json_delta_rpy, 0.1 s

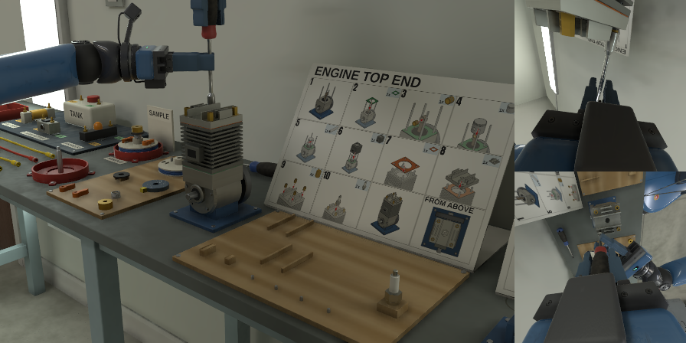R 648 142 351, 0 0 -100, -100 2 0, 30. L 644 145 276, 69 -72 0, 72 69 0, 16. Base. Camera -102 -605 415, 72 61 -31, 65 -76 0

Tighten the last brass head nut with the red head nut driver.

{"right": {"position": {"x": -0.1, "y": 0.0, "z": 0.0}, "rotation": {"roll": 0.0, "pitch": -0.3, "yaw": -12.1}, "grip": 0.00}}
